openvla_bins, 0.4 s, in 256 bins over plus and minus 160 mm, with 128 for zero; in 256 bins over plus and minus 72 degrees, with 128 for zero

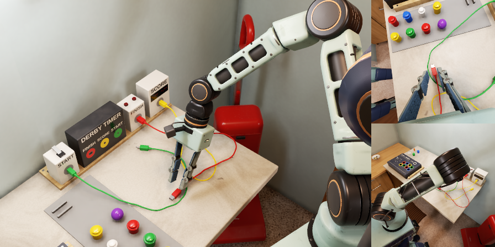R -18 155 1224, -24 86 44, -77 -45 46, 28. Base. Camera 1035, 0 -71 -70

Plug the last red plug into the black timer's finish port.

126 146 145 130 128 126 52 128 128 128
